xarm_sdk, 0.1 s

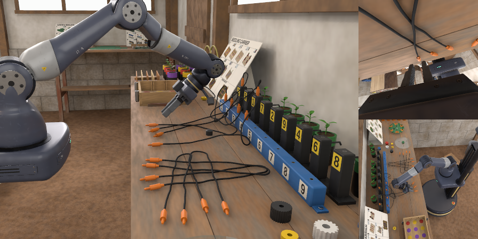R 483 197 50, -71 -2 -70, 2 -100 1, 21. Base. Camera 391 -924 373, 12 95 -30, 99 -12 0
arm.set_servo_cartesian([483.5, 196.8, 50.5, 179.4, 45.3, 0.5])
arm.set_gripper_position(163)
base.move(0.0, 0.0, 0.0)

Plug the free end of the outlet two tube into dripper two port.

arm.set_servo_cartesian([472.1, 195.4, 45.6, 180.1, 45.3, -0.5])
base.move(0.0, -0.1, 0.0)
